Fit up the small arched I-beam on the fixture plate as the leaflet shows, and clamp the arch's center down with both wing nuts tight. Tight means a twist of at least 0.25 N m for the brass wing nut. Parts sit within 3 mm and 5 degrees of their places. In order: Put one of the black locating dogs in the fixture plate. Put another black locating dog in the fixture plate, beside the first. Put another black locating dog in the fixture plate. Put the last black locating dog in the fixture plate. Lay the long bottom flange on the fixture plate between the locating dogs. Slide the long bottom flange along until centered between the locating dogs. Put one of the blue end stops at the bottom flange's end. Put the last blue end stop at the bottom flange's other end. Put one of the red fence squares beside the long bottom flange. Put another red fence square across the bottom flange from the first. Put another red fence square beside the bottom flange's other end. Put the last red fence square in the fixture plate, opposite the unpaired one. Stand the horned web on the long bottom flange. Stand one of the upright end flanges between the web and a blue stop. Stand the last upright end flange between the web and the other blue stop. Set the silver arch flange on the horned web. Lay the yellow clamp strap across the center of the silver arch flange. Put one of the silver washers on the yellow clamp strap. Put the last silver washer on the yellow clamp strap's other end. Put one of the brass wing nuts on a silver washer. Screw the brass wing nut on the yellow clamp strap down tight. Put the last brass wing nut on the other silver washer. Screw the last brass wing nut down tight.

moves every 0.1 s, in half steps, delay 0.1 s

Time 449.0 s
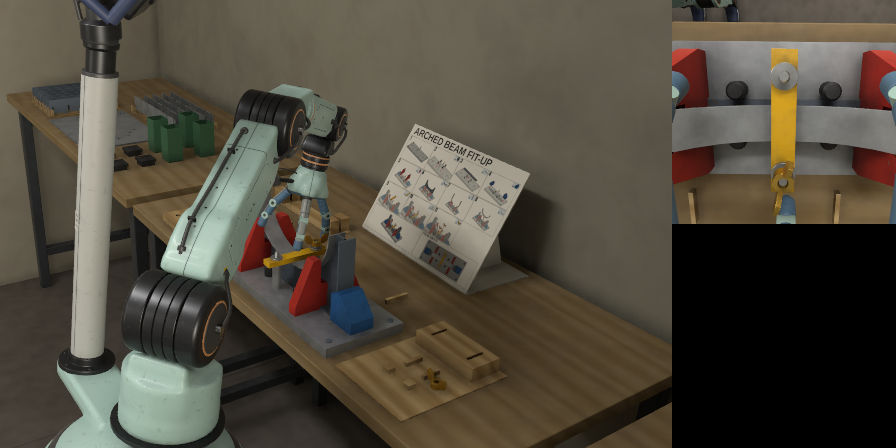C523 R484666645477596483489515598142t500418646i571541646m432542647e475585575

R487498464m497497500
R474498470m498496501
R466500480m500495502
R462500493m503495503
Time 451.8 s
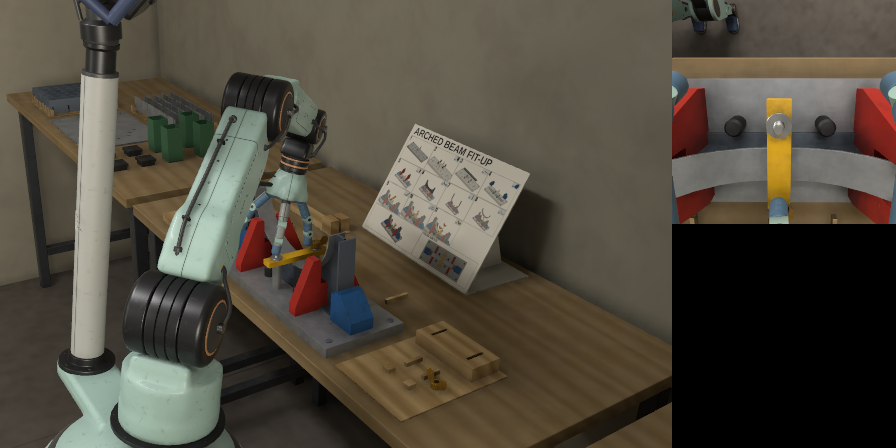C523 R473667642478596483489515598142t500418646i571541646m428535647e470579572

R520502533
R531502525m499505499
R537502512m497507498
R538502499m496509497
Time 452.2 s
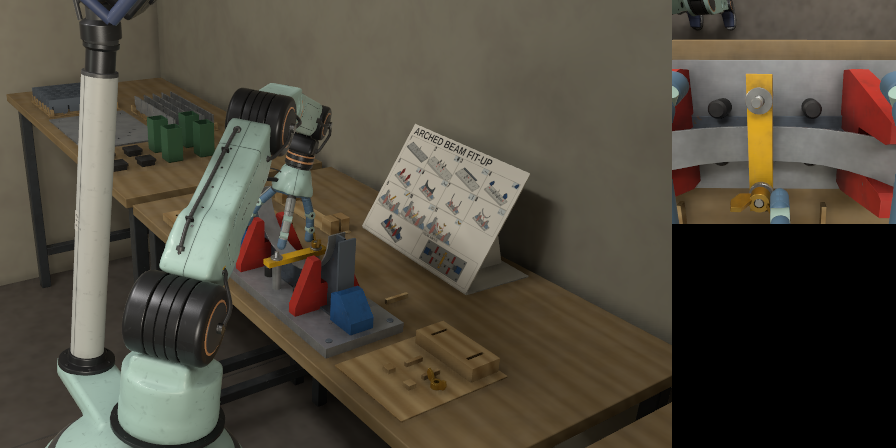C523 R476667648477596483489515598142t500418646i571541646m435534650e472587577

R536500485m493508496
R532500474m493506496
R518500466m492503496
R507500462m493501497
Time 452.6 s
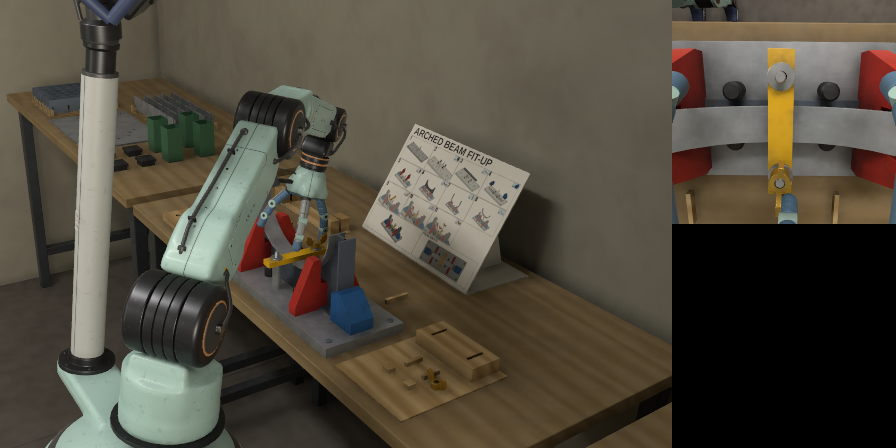C523 R484667646477596483489515598142t500418646i571541646m433544647e475586576

R493500463
R482500467
R471500477m500496501
R463498484m502494502
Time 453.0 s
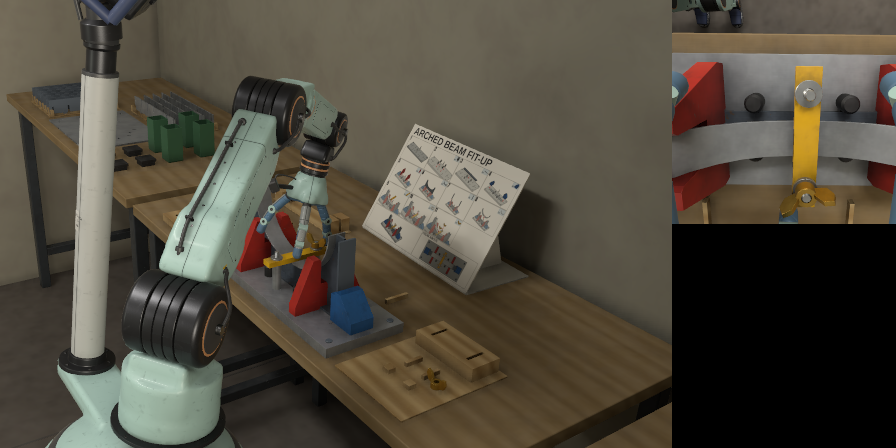C523 R483667639477596483489515598142t500418646i571541646m425548643e475579570

R461500499m504492504
R462500513m506491505
R468500524m509493505
R478500535m510495505
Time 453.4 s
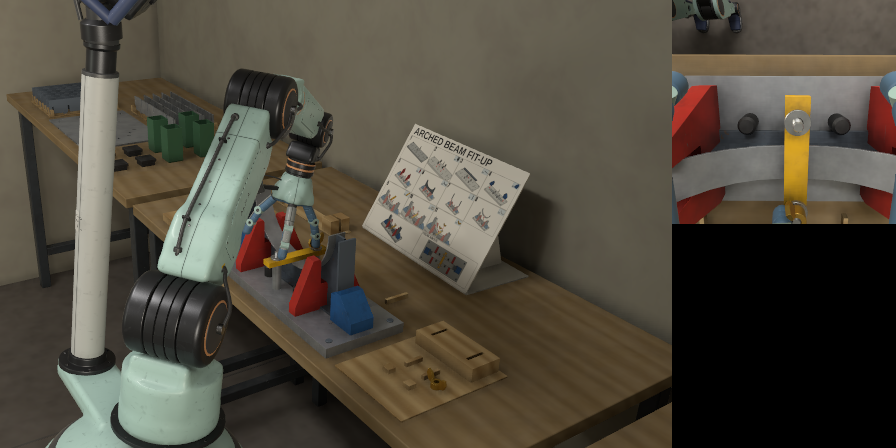C523 R475667638478596483489515598142t500418646i571541646m422541644e471576570

R491502538m508497503
R505502538m505500502
R520502531m502502500
R530502521m499505499
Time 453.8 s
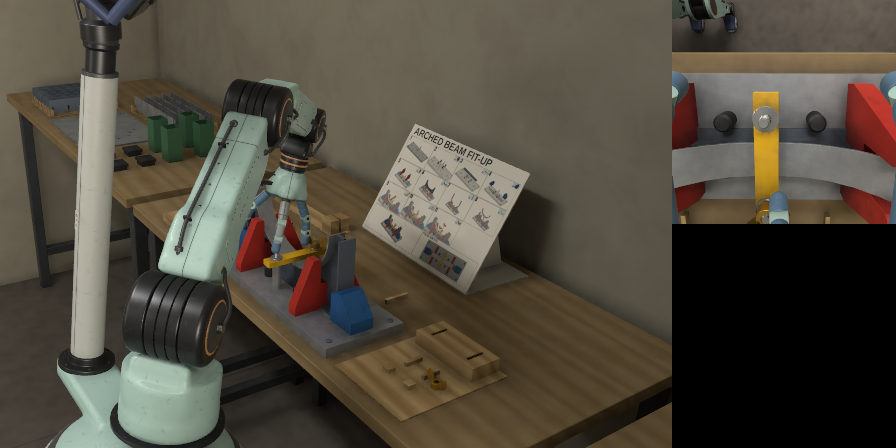C523 R473667645477596483489515598142t500418646i571541646m432533649e470582575

R530502509m497507498
R524502500m494509497
Rm491509495
R510502500m486509494
